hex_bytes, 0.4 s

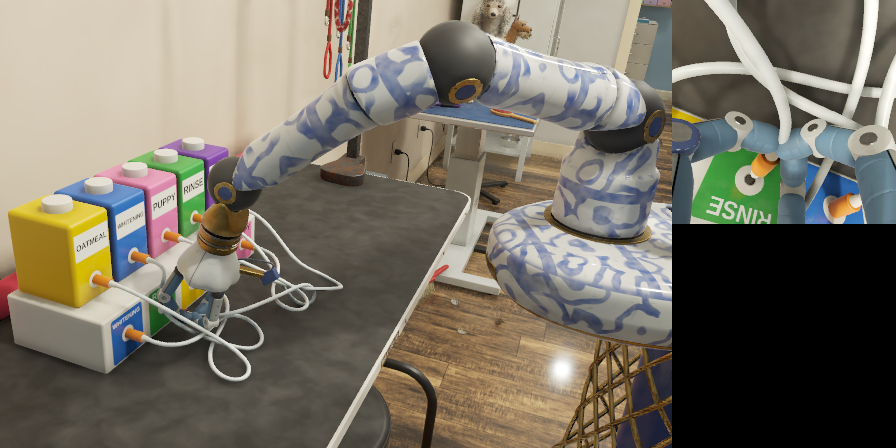R -184 549 848, -27 96 12, -41 -1 -91, 0, tips 0 -11 132, 1 2 132, -4 10 132. Base. Camera 582, 3 40 92, 100 -7 0

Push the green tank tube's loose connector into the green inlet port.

7AC8028157FF80B80DEA08008527AD79A7C676C86E7C577D7FE801803
